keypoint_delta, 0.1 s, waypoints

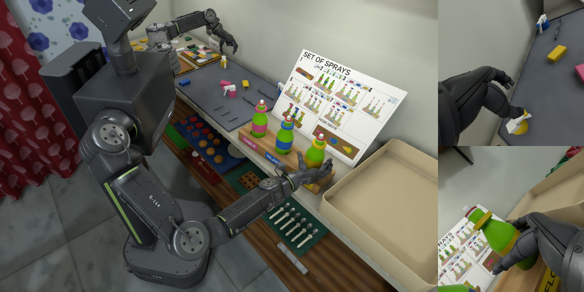R 290 645 572, 39 0 92, 92 0 -39, 81, tips 13 -10 103, 18 89 104, 3 90 105, -11 90 102, -24 88 86. L 23 626 1331, 0 100 -1, -100 0 3, 49, tips 12 -9 104, 20 -70 106, 5 -71 105, -8 -34 56, -18 -33 50. Base. Camera 1569, -3 71 70, 100 4 0

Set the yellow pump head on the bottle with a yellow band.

R500500500499501499500501500t500500500i500500500r500500500 L478528563505500490495500514t500500500i500500500m500500500l500499500 B500501499
